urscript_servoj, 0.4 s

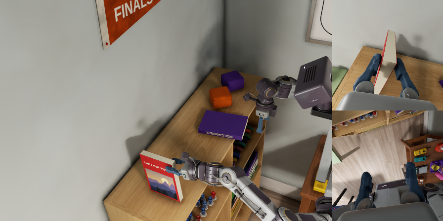R joints 159 -8 30 55 -18 -103 48, 367 -30 198, 0 0 -100, 0 -100 0, 72. L joints 147 46 51 81 37 5 -54, 585 330 205, 97 0 -26, 0 -100 0, 26. Torso joints 684. Base. Camera 70 1048 1189, 45 -63 -63, -85 -51 -10
servoj([2.7779, -0.1325, 0.5265, 0.9675, -0.3081, -1.8055, 0.8371]) # right
rq_move(0) # right
servoj([2.5690, 0.8110, 0.8903, 1.4080, 0.6442, 0.0847, -0.9355]) # left
rq_move(164) # left
set_torso([0.684])
set_base([0.000, 0.000, 0.0000])

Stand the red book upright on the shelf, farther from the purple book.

servoj([2.7798, -0.1327, 0.5257, 0.9701, -0.3089, -1.8044, 0.8374]) # right
servoj([2.6241, 0.8848, 0.8772, 1.5414, 0.6829, 0.1285, -0.9199]) # left
rq_move(253) # left
